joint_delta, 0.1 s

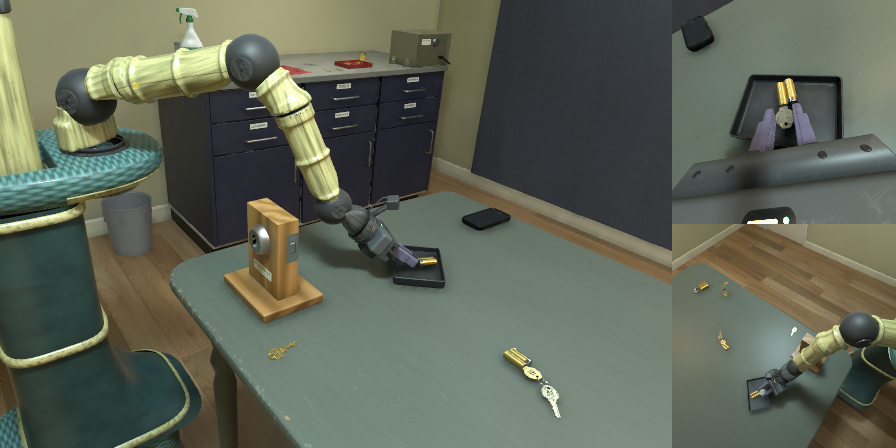R joints 54 69 7 88 143 30 10, 568 -480 29, 73 -33 -60, -40 -91 1, 25. Torso joints 672. Camera -164 -1150 581, 55 71 -44, 80 -60 5

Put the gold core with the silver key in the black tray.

R498512497490502504499475
